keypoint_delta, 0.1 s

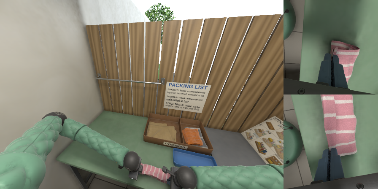R 171 764 280, -22 94 27, 24 -21 95, 2. L -27 765 333, 15 97 17, 24 -21 95, 2. Base. Camera 822, 0 46 89, 100 0 0

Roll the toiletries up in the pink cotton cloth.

R499504497501499504499501496 L498504497499501496501499504 B500500500
